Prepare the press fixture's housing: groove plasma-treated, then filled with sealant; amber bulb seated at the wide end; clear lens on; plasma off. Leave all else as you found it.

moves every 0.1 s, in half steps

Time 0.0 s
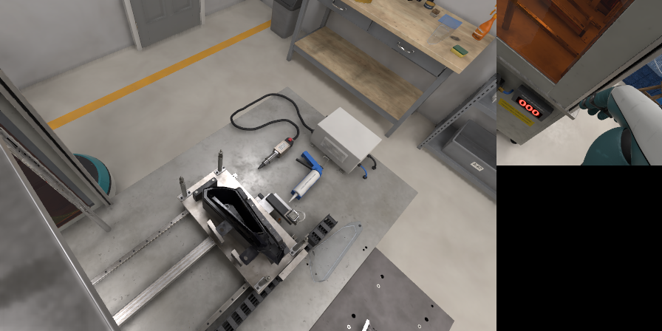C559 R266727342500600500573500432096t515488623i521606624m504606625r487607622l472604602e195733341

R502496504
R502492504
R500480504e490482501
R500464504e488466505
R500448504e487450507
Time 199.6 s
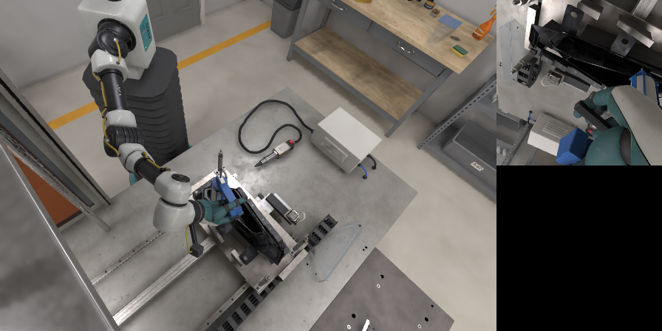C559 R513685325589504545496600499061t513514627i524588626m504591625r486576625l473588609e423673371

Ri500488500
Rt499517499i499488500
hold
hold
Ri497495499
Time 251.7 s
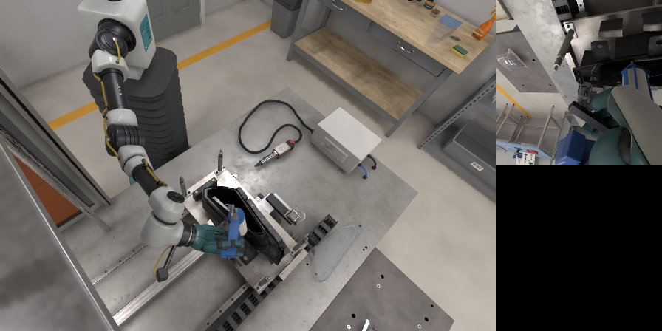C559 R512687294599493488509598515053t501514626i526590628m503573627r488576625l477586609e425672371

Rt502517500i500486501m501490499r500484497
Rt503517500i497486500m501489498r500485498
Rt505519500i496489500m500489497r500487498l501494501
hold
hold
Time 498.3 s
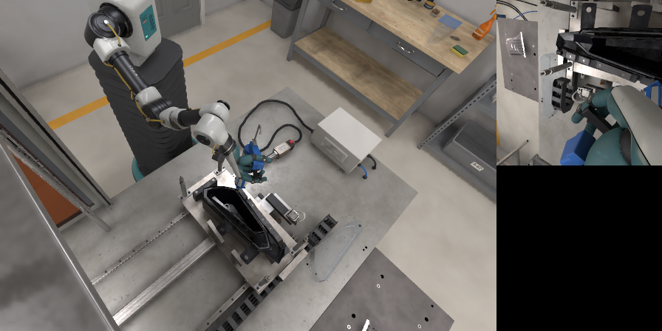C559 R532682356599515504487591460044t515512625i524578626m504564616r483557615l467571612e439692416

Ri499487498m500490494
Rt498515499i499487497m500491494
Ri499487497m501491493
hold
Ri498488496m500492496l506495500
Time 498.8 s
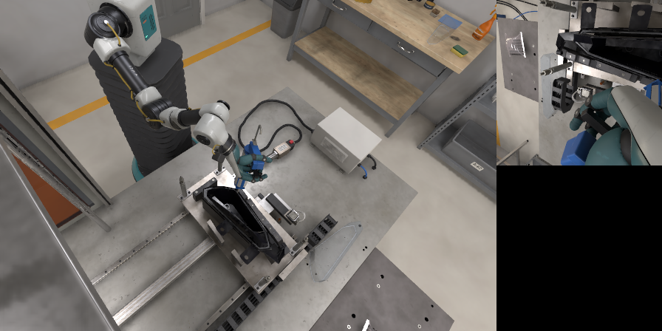C559 R532682356599515504487591460034t514512625i524567623m505554609r484554614l468569612e439692416

Ri497488496l505494500
Ri497488495l505493499
Rt499516499i498488495r502495498
Ri499491496
Ri499506499m497509506l505495500
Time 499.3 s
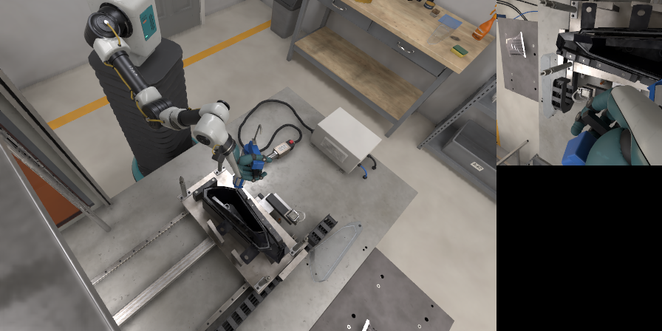C559 R532682356599515504487591460029t514512625i521560620m504550608r485552613l469566612e439692416

Rt500516499i499507500r502495497l505494499
Ri499513503m498510506r502494496l506492499
Ri500513502m500511505r503492496
Ri501513502m500511505
Rt497515499i501513501m499512505
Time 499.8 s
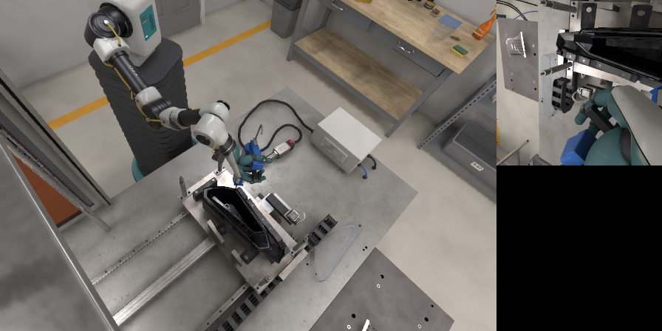C559 R532682356599515504487591460046t517513625i520580622m501567617r484554614l468567612e439692416

Rt496515499i501513500m498511503l508492499
Ri500513499m498510501
Rt495515499i500512499m499509500
hold
hold
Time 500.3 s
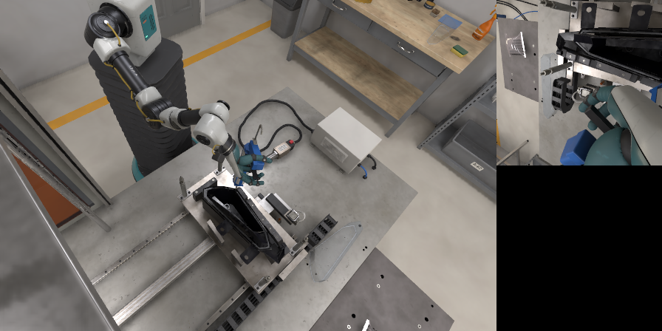C559 R532682356599515504487591460064t516513625i521600622m499582620r484554614l468567612e439692416

hold
hold
R495494512502498498500
R492496517498496496500
R493496515
hold
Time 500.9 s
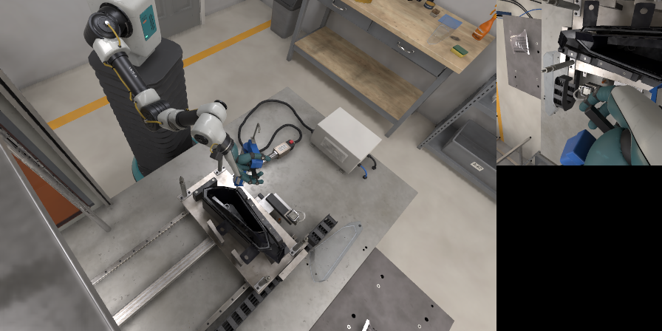C559 R532682358599513505490590458064t516513625i521600622m499583620r484554614l468567612e437695416

hold
hold
hold
hold
Ri500490502m505494503
Ri501491503m504494503
